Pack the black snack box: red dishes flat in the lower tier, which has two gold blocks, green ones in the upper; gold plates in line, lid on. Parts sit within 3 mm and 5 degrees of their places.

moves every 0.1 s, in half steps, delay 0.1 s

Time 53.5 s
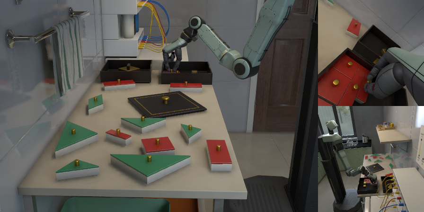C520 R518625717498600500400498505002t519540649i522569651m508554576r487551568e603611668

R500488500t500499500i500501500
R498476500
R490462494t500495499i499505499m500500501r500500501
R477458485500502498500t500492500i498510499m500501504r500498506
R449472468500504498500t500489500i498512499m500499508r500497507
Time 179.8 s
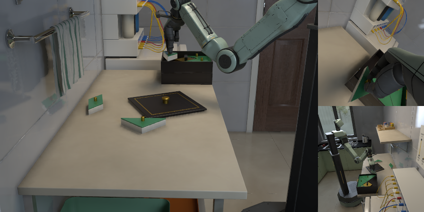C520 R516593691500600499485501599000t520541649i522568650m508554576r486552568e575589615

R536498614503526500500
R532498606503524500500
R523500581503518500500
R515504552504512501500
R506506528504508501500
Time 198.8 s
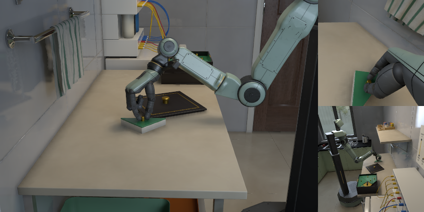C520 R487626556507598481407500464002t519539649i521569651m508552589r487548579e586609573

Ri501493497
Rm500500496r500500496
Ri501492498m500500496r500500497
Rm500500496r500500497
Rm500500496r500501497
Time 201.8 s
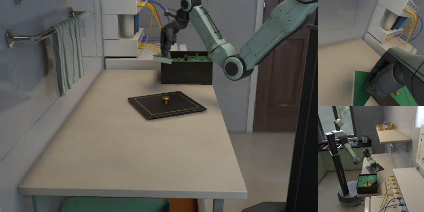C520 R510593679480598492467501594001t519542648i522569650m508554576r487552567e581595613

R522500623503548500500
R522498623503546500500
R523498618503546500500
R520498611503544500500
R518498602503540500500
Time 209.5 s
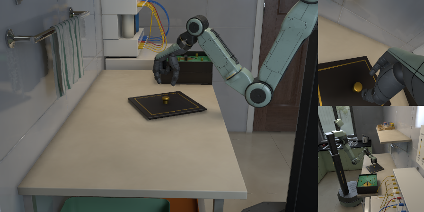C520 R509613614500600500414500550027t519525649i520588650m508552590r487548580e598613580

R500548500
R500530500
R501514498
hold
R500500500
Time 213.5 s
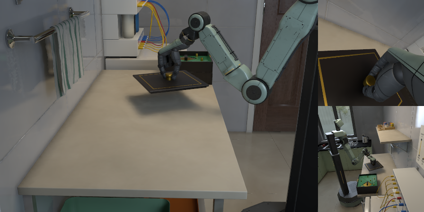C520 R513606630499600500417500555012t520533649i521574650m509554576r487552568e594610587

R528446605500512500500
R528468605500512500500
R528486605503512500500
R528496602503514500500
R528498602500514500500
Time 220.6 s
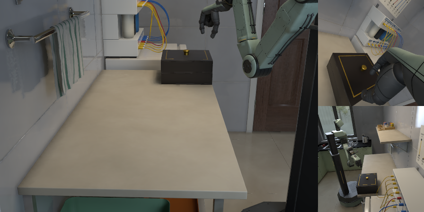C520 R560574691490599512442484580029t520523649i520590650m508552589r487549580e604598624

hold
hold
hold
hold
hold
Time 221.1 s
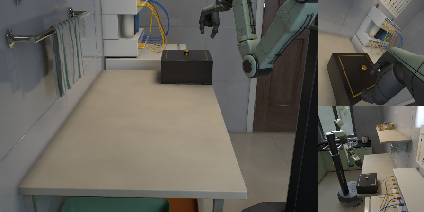C520 R560574691490599512442484580029t520523649i520590650m508552589r487549580e604598624

done
